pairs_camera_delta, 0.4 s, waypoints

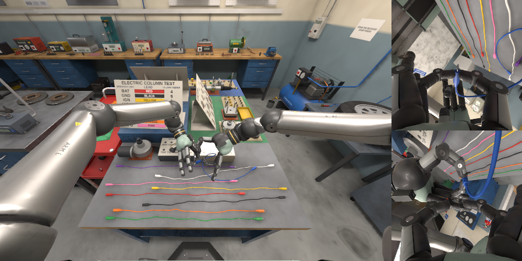R 18 109 559, -82 51 26, 49 86 -15, 22, tips 0 -21 129, 23 102 129, 0 19 131, -23 102 129. L 3 153 595, 50 85 -16, 51 -13 85, 4, tips 0 12 128, 23 -82 144, 0 -10 130, -23 -82 144. Base. Head 0 44. Camera 688, 0 -72 -70

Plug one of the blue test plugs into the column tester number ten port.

R: position x=-4 y=+27 z=+15 thumb thumb_x=+0 thumb_y=+0 thumb_z=+0 index index_x=+0 index_y=+0 index_z=+0 middle middle_x=+0 middle_y=+1 middle_z=+0 ring ring_x=+0 ring_y=+0 ring_z=+0 | L: position x=+0 y=+0 z=+0 grip=-4 thumb thumb_x=+0 thumb_y=-16 thumb_z=-11 index index_x=+0 index_y=+0 index_z=+0 middle middle_x=+0 middle_y=+26 middle_z=-20 ring ring_x=+0 ring_y=+0 ring_z=+0 | base forward=+0 left=+0 turn_left=+0.0 | head pan=-0.1 tilt=+0.0
